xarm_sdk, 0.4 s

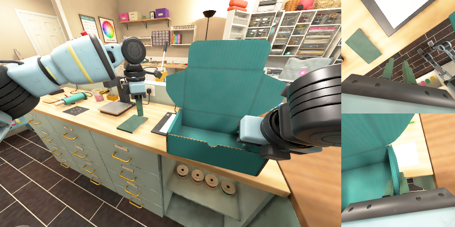R 512 -106 1011, 58 0 -82, 0 -100 0, 9. L 566 267 1022, -1 1 -100, -80 -60 0, 24. Base. Head 18 30. Camera 230 30 1238, 82 27 -50, 31 -95 0
right.set_servo_cartesian([511.8, -106.3, 1011.4, 180.0, -35.2, 0.2])
right.set_gripper_position(69)
left.set_servo_cartesian([566.2, 266.6, 1022.3, -179.9, 0.9, -53.0])
left.set_gripper_position(188)
base.move(0.0, 0.0, 0.0)
head.move(18.1, 30.0)

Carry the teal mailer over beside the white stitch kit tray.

right.set_servo_cartesian([511.6, -107.6, 1011.8, 180.3, -35.3, 0.1])
right.set_gripper_position(0)
left.set_servo_cartesian([565.8, 265.1, 1023.0, -179.9, 1.0, -53.1])
base.move(2.0, 6.5, 0.6)
